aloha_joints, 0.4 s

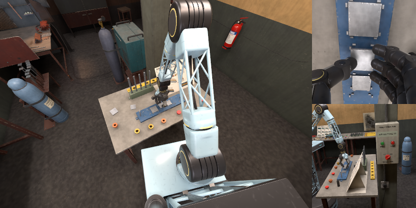R joints 1 42 3 121 -5 17 -10, 605 15 65, 0 1 -100, 96 28 1, 26, tips 0 -25 175, 30 24 178, 0 24 177, -30 24 178. Torso joints 608. Camera 11 189 929, 57 -12 -82, -20 -98 0
[0.022, 0.736, 0.053, 2.107, -0.091, 0.297, -0.183, 0.17, 0.000, -0.025, 0.175, 0.030, 0.024, 0.178, 0.000, 0.024, 0.177, -0.030, 0.024, 0.178, 0.608]

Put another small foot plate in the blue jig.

[0.018, 0.748, 0.049, 2.103, -0.091, 0.290, -0.180, 0.07, 0.000, -0.017, 0.172, 0.030, 0.019, 0.176, 0.000, 0.020, 0.176, -0.030, 0.019, 0.176, 0.608]
